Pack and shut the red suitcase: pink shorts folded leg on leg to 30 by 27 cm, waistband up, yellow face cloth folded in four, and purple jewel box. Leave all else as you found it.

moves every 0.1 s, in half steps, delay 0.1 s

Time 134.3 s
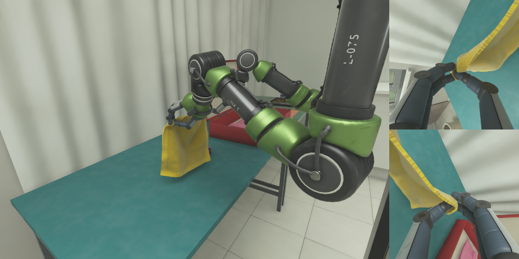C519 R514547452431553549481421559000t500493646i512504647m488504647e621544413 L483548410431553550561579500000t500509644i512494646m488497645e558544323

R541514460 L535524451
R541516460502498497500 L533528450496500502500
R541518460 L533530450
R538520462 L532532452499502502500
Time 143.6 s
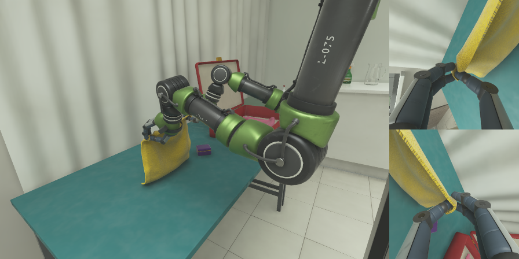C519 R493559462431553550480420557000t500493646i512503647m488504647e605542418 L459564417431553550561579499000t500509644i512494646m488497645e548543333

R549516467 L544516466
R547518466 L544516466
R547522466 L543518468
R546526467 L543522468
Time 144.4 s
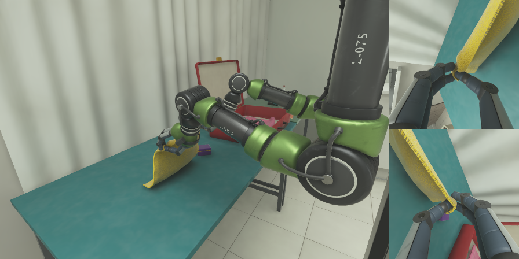C519 R507566452431553550480420557000t500493646i512503647m488504647e623544413 L473571407431553550561579499000t500509644i512494646m488497645e561544320

R542532470 L540530470
R542534470 L540530470
R541532472499500497500 L539530472498500499500
R540532473496500495500 L537530474497500498500
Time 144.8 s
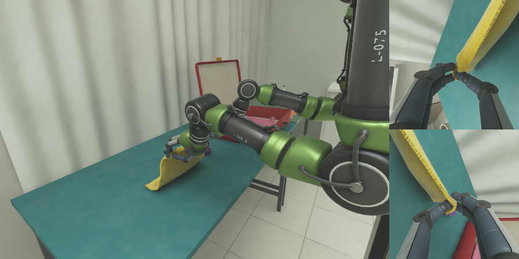C519 R514572447431553550480420557000t500493646i512503647m488504647e632543411 L479576403431553550561579499000t500509644i512494646m488497645e567543314

R537532474496500495500 L535530474496500495500
R535532474494500494500 L534530476496500495500
R534532476496500495500 L532530475495500492500
R533530478496500495500 L531528477
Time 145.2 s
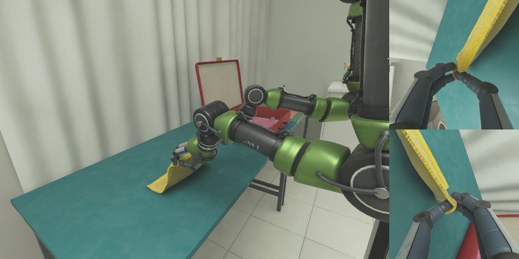C519 R520577443433556549478422559000t500493646i512503647m488504647e638542410 L485581399432556548562578497000t500509644i512494646m488497645e571542309

R533530478497498493500 L530528479497500493500
R530528479497498493500 L529528480496500495500
R529528480496500495500 L526526481496500495500
R525526483496500495500 L523524482496500495500
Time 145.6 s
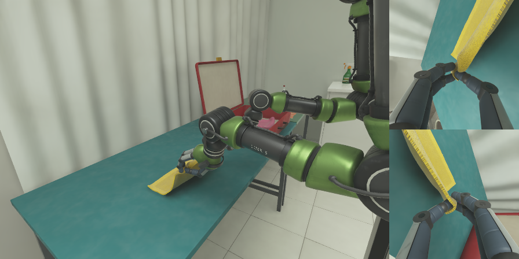C519 R525582439434559547475424560000t500493646i512503647m488504647e642542410 L490586395434559547565576496000t500509644i512494646m488497645e574541306

R521522485 L519522484496500495500
R516516489498500496500 L514514490
R509508494
hold
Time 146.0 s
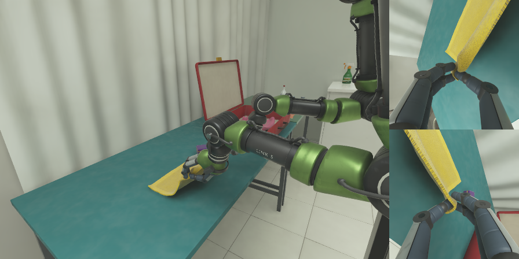C519 R529586436436561546473426561000t500493646i512503647m488504647e645541410 L493589393436562546567574494000t500509644i512494646m488497645e575540304

hold
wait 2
R495502504 L496502502
R490504508498500499500 L492504505499500497500
R483506513498500496500 L486506510498500496500
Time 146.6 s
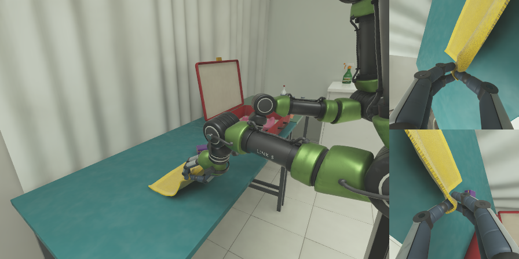C519 R529587436436562546473426562000t500493646i512503647m488504647e645541410 L494590392436562546567574494000t500509644i512494646m488497645e575540304

R481508516494498494500 L483508513496502495500
R475510517495498492500 L481510516494502494500
R473510521495500492500 L479512515494502491500
R469510523495500492500 L477512518494500491500
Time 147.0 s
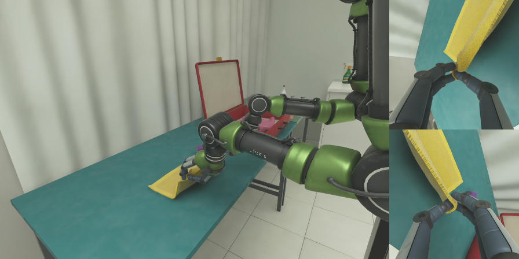C519 R526588439438565544471428563000t500493646i512503647m488504647e640542410 L491591394438564545569572492000t500509644i512494646m488497645e572542308

R468512525494500491500 L474512519494500491500
R464512527492500490500 L473512521492500490500
R463514529491500488500 L470512521491500488500
R460514530490500486500 L469512523491500488500
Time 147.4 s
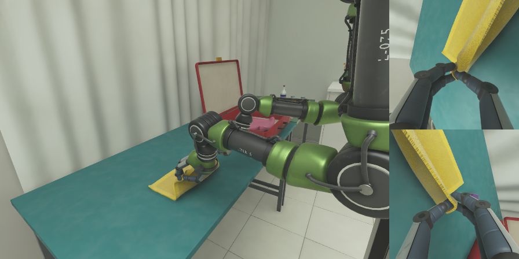C519 R520591443441569542468432566000t500493646i512503647m488505647e631543411 L487594398441569543572568490000t500509644i512494646m488497645e567543314

R460514530490500486500 L468512525490500486500
R459512531490500486500 L467512527490500486500
R459514531491500485500 L467512527490500486500
R459514531491500485500 L466514524490500486500
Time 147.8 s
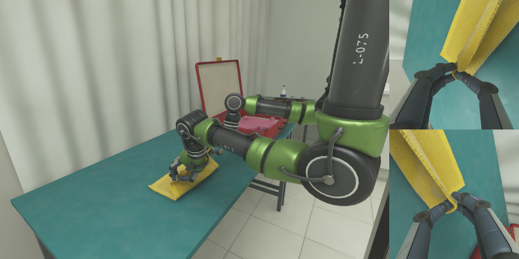C519 R513594448447576537462439570000t500493646i512503647m488505647e616544415 L481597402447576538578561486000t500509644i512494646m488497645e557544324

R459516531491500485500 L466514524490500486500
R460518530488500485500 L467516522491500485500
R462520531488500485500 L469516523491500485500
R464522527488500485500 L471518520491500485500
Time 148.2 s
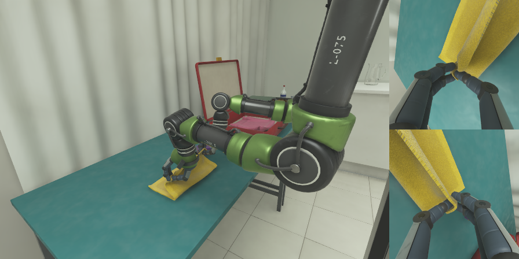C519 R507596453453582534458446573000t500493646i512503647m488505647e607542418 L476599406453581534582555483000t500509644i512494646m488497645e550543330

R467524527491500485500 L471520520490500486500
R468526525490500486500 L473522516490500486500
R472528523491500488500 L475522517490500486500
R474528519491500488500 L479522515491500488500
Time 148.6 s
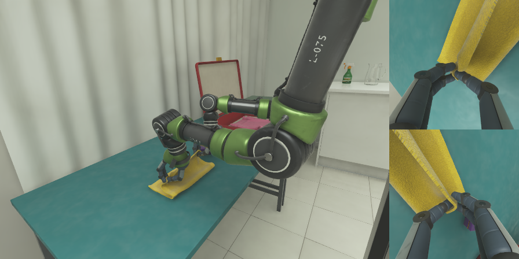C519 R501601457460587528453454576000t500493646i512503647m488505647e595539423 L471603409460587529586547480000t500509644i512495646m488497645e542541338

R478528517493500489500 L480522513491500488500
R481526516493500489500 L484520511492500490500
R484524514492500490500 L485518509492500490500
R488522511494500491500 L489516510494500491500
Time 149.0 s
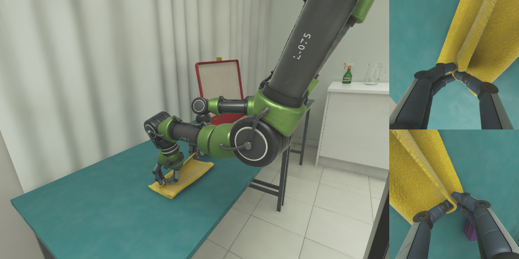C519 R497606460466591524451461578000t500493646i512503647m488505647e586535428 L467607412466591525589539478000t500509644i512495646m488497645e535538344

R491518506494500494500 L491514506494500491500
R495510504
hold
hold
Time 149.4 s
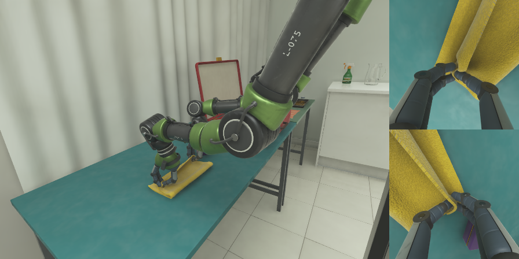C519 R495609462470593521449466579000t500493646i512503647m488505647e580532431 L466609413470593521591534477000t500509644i512495646m488497645e530536348

hold
R503500499 L504498498
R503500499499500497500 L506498494
L509498494
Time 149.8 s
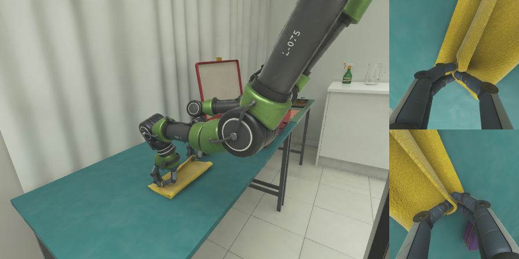C519 R495609462470593521449466579000t500493646i512503647m488505647e580532431 L466609413471593521591534477000t500509644i512495646m488497645e530536348

L510498492
hold
hold
hold
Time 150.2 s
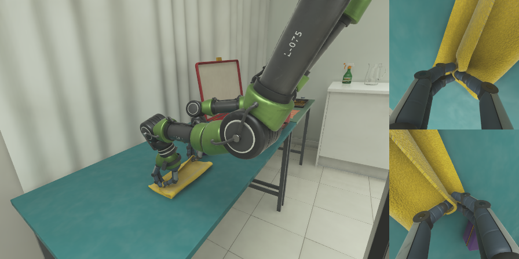C519 R495610462471594521449467579000t500493646i512503647m488505647e579532431 L467609412471593521591534477000t500509644i512495646m488497645e531536347

hold
R500498500t500530480i500476485m500477487 L500498500t500474484i500521489m500518490
R500496500502500501500t500513491i500492493m500493494 L500496500t500489493i500506495m500504496
R499494502t500492498i500512498m500511499 L499494502t500507500i500489500m500487501
R498492503t500484500i500518499m500518500 L499494502t500515502i500483501m500481502
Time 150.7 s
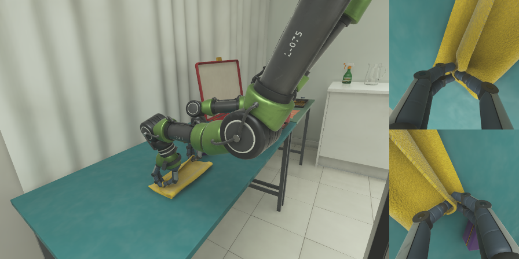C519 R494609462471593521449466579000t500493645i512504646m488505646e579532431 L467609412471593521591534477000t500509643i512493645m488496644e531536347

R496492502501498503500t500481501i500520500m500519501 L496494502502500501500t500517503i500483502m500480503
R495492504t500487502i500513501m500512501 L496494502t500511502i500489501m500488501
R496494502501500503500t500496501i500505501m500504501 L496494502t500503500i500496500m500496500
L498494503
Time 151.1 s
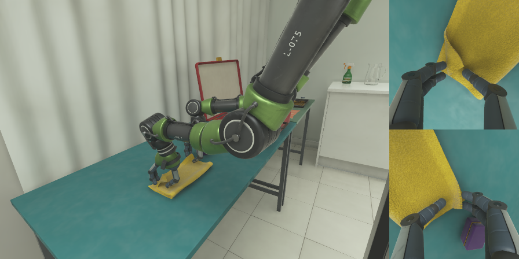C519 R494608463470593521449465578031t500475645i512523646m488523646e579532431 L466608413470593522591534477031t500524646i512477647m488476647e530536348

R500496500502500501500 Li500501500m500501500
Ri500499500
Lt500498500i500501500m500501500
Lt500500501
hold
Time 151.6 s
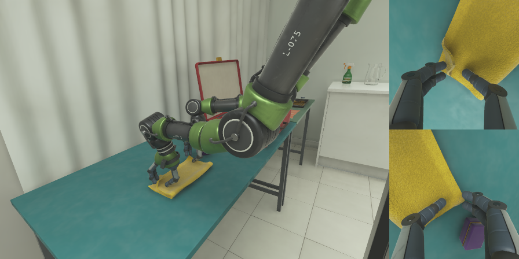C519 R493608463470593522449465578030t500476646i512523647m488523647e579532431 L466608413470593522591534477028t500523645i512477646m488477646e530536348

Lt500501500
R499498502 L497498501
R492498505501500503500 L492498505501500503500
R486498510 L484496511502500504500
R483498513502502504500 L479496515
R478496517504502505500 L474496519504500505500
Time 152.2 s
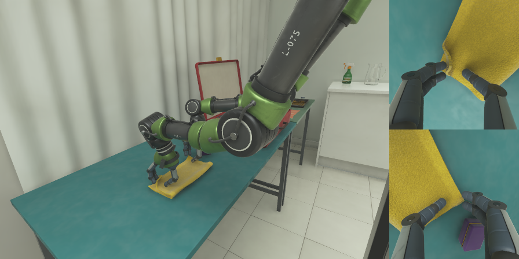C519 R492608464469592522449464578029t500476646i512523647m488523647e578531432 L464608414469593522591536477029t500524645i512478646m488478646e529535349

R475496517503502507500 L470496521504500505500
R473494521505500508500 L468496525503500507500
R470492521506500509500 L463494529505500508500
R473490521508500510500 L463492529506500509500
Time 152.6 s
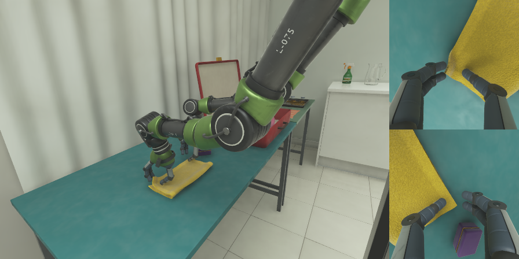C519 R488608466466591524451461578029t500476646i512523647m488523647e575529433 L459608417467591524590538478029t500524645i512478646m488478646e526533352

R477488518506500509500 L463492526508500510500
R484482514506500509500 L468488520508500510500
R489476510505500508500 L477482514506500509500
R494472506505500508500 L486474508505500508500
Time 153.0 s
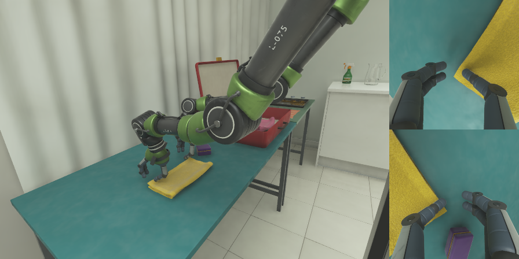C519 R483606470462588527453456576029t500476646i512523647m488523647e573528434 L453607422463589527588543479029t500524645i512478646m488478646e522530355

R496466507 L491466504505500508500
R497462505504500505500 L493460503
R498460503504500505500 L494456501504500505500
R500462500 L496456502504500505500
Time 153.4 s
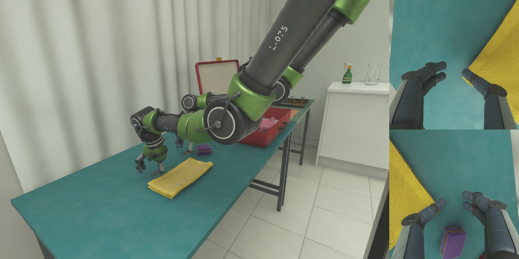C519 R482600471459586530455452575029t500476646i512523647m488523647e576529433 L450601423459586529586547480029t500524645i512478646m488478646e523531354

R502464501502500504500 L498458499504500505500
R502470501 L500466500
hold
hold
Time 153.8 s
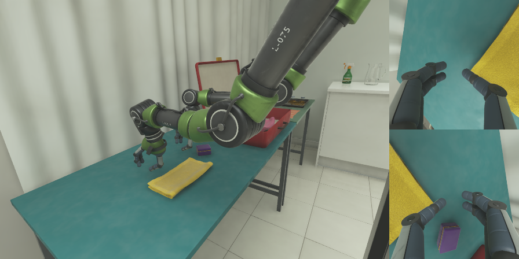C519 R482595472457585531455451575029t500476646i512523647m488523647e577530433 L450595424457585531585550481029t500524645i512478646m488478646e524532353

hold
hold
hold
R504496500499504502500t500496500i500504500m500504500 L506496499500498500500t500504500i500495500m500495500
R506492501497508501500t500488500i500512500m500512500 L507496500501496498500t500513500i500487500m500487500
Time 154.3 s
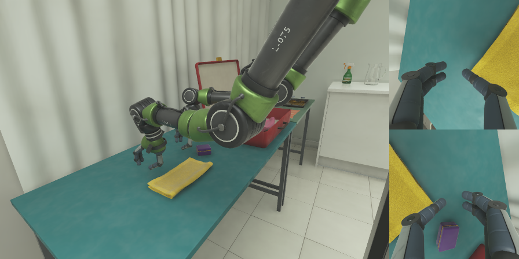C519 R482594472457585531456450575030t500476646i512523647m488523647e577530433 L450594424457585531585550481029t500524645i512478646m488477646e524532353

R510490504493514500500t500480500i500520500m500520500 L509494501500492496500t500514500i500485500m500485500
R512488507491516499500t500475500i500525500m500525500 L511492502501490494500t500511500i500489500m500489500
R514488508490518501500t500477500i500524500m500523500 L512492503503488492500
R514488511490522501500m500516499 L514492504503486492500
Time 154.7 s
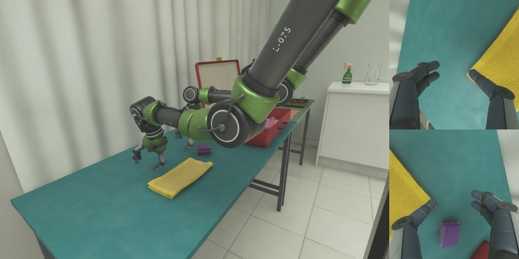C519 R483593473459586531461453579073t500454646i512544647m488545648e578530433 L451593424458586530587548485057t500538646i512464647m488464646e524532353

R515486510487524502500m500508499 L517492503501486491500
R517486511486526500500 L518490504502484489500
R519484512486528500500 L520490505503482488500
R519486512484530499500 L520490505503480488500
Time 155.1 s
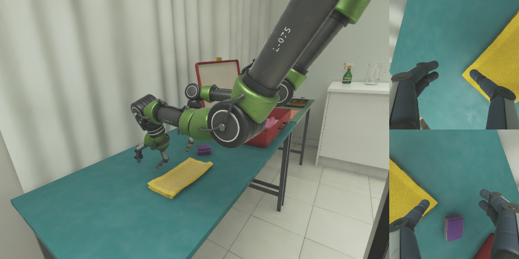C519 R486591475463588530475460588096t500443646i512556647m488556647e579531435 L454592425460588527590542495059t500539646i512463647m488463646e525532353

R519486514483532501500 L520492505503480488500
R521486515483534501500 L522492507503480488500
R521486515482534503500 L525494506504478486500
R522486514480536502500 L525494506502476485500
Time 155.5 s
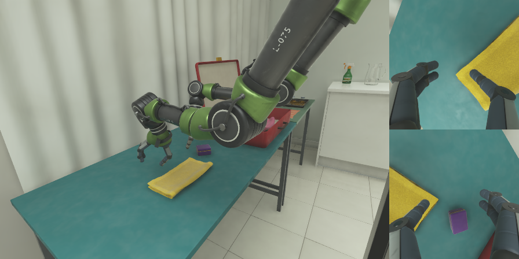C519 R488589477468591528490468594096t500443646i512556647m488556647e580531436 L457591426463590524593537505059t500539646i512463647m488463646e525532353

R522488514480538502500 L525494506502476485500
R522488514478538501500 L526494507502476485500
R523490516478540501500 L526494507504476486500
R523492516478540501500 L529496506503474483500
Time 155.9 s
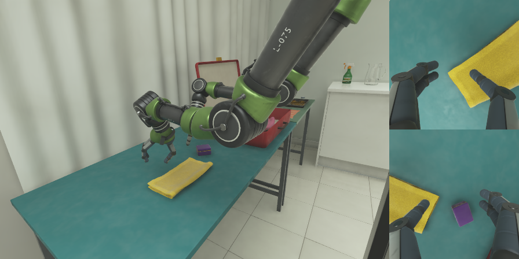C519 R492587479473593523510479597096t500443646i512556647m488556647e582532437 L461591427468593520594528518059t500539646i512463647m488463646e525532353

R524494515478542501500 L529496506503474483500
R524496515478542501500 L531498507503472483500
R523498512482544498500 L532498508502472485500
R524498515485546498500 L535500508500472486500
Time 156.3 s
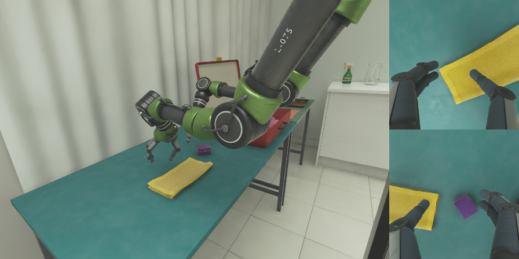C519 R496587482478596517533491594096t500443646i512556647m488556647e585532439 L465590428474595518592519533059t500539646i512463647m488463646e526533353

R525500513486546496500 L539500510497472486500
R527502514487546494500 L540502511497472486500
R527504514489546495500 L542504512497472486500
R528506512489546495500 L542506512497472486500
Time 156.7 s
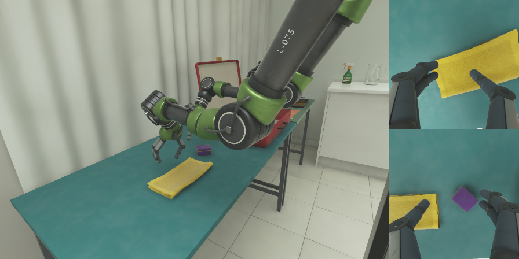C519 R500587485485598514559498580096t500443646i512556647m488556647e588534439 L472591430480597512586512549059t500539646i512463647m488463646e529534353

R526508511489546495500 L543508510497472486500
R526508511489546495500 L541508509497472486500
R523510512489544495500 L540510508497472486500
R521512511489544495500 L535510508497474486500
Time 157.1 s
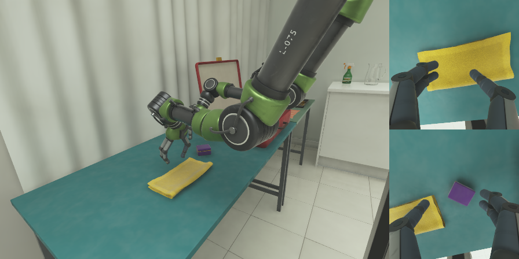C519 R504589487490599511576500565096t500443646i512556647m488556647e590535438 L478592432485599508579507561059t500539646i512463647m488463646e531534353

R518514509489542495500 L529512506497474486500
R516516505489542495500 L525512506496474488500
R513516506490540494500 L520514503497476489500
R510516504492538495500 L515514502497478489500
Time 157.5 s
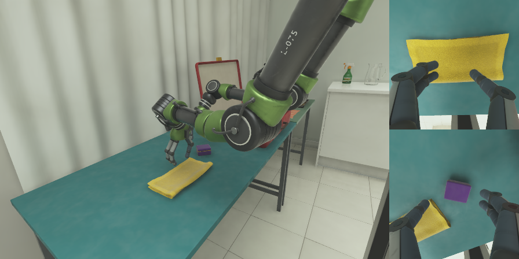C519 R507591488495600506590501544096t500443646i512556647m488556647e592536437 L483595433492600504570503572059t500539646i512463647m488463646e532535353

R508516503492534495500 L510516499499482490500
R504518500492528497500 L506518499498484492500
R503528499494520499500 L504524498
R501538498498514499500 L501530498498494496500
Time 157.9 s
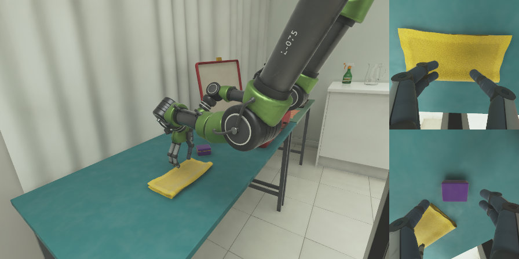C519 R508594489499600501596501527096t500443646i512556647m488556647e592536437 L485598434497600502562500579059t500539646i512463647m488463646e532535353

R501548498499508497500 L501534498
R501554498 L501538498499496497500
R501554498500504500500 L502538497498496499500
R501550498500504500500 L501534498
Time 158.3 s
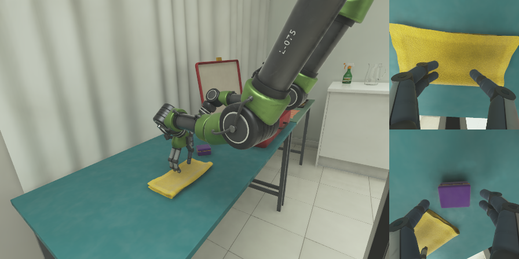C519 R508602489500600500598500522096t500443646i512556647m488556647e592535438 L485603434499600501560500580059t500539646i512463647m488463646e531534354

R501544498500504500500 L501528498498498499500
R501536498 L501524498
R501524498500502500500
hold
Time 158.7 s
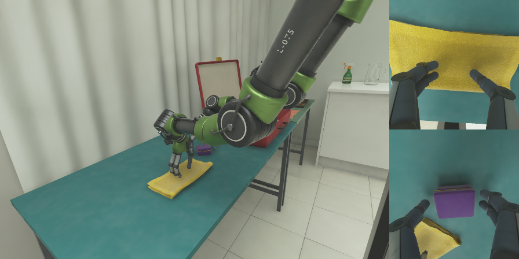C519 R508610489500600500598500520096t500443646i512556647m488556647e590535439 L485609433500600500559501581059t500539646i512463647m488463646e530533355

hold
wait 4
R499498497
hold
hold
